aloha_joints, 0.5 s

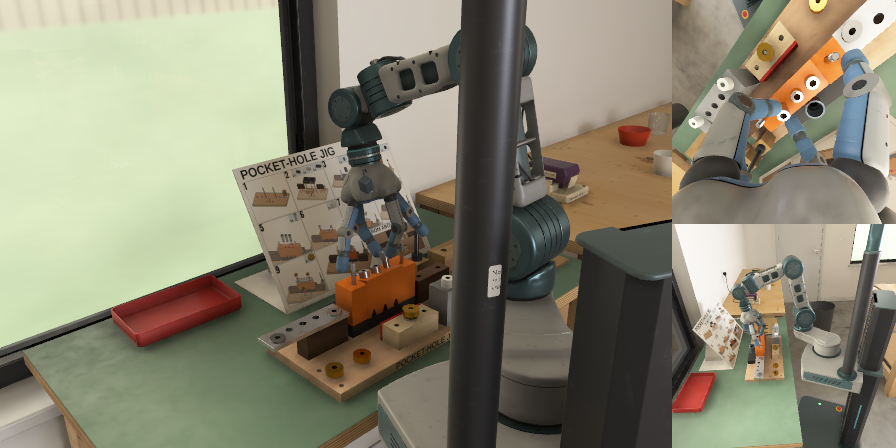R joints 23 -49 6 112 -5 77 8, 447 63 128, -24 -10 -97, 89 38 -26, 14, tips 0 -17 156, 98 0 155, 0 15 157, -109 0 150. Torso joints 583. Base. Camera -545 454 609, 89 -27 -37, -31 -95 -4
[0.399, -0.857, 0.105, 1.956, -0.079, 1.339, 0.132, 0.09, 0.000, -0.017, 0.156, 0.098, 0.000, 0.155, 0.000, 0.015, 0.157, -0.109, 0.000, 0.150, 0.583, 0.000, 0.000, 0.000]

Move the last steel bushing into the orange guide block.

[0.406, -0.870, 0.113, 1.993, -0.071, 1.292, 0.130, 0.00, 0.000, -0.010, 0.153, 0.097, 0.000, 0.156, 0.000, 0.001, 0.149, -0.109, 0.000, 0.151, 0.583, 0.000, 0.000, 0.000]
